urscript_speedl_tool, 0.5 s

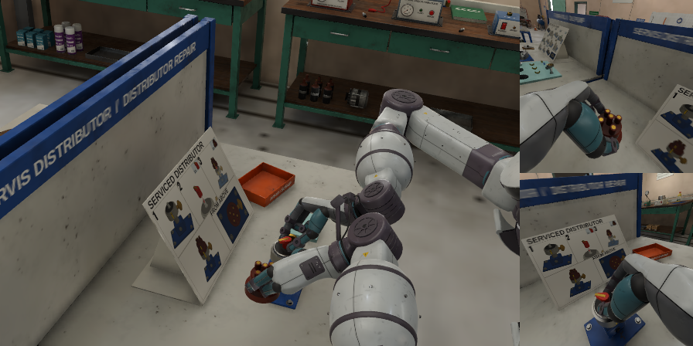R 138 864 1090, -59 75 -29, -44 -1 90, 7, tips 23 38 153, 24 76 155, 9 55 82. L 70 798 872, -45 74 49, 73 -1 68, 33, tips 24 -20 153, 24 -90 155, 9 -56 79. Camera 1005, 4 53 85, 100 -8 0

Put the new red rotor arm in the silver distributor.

speedl(in_tool([0.000, 0.000, 0.000, 0.00, 0.00, 0.00]), a=5) # right
rq_move(213) # right
set_thumb([-0.002, -0.019, 0.000]) # right
set_index([-0.002, 0.018, 0.000]) # right
set_middle([0.000, -0.002, 0.008]) # right
speedl(in_tool([0.000, 0.000, 0.000, 0.00, 0.00, 0.00]), a=5) # left
rq_move(216) # left
set_thumb([0.000, 0.000, 0.000]) # left
set_index([0.000, 0.000, 0.000]) # left
set_middle([0.000, 0.000, 0.000]) # left
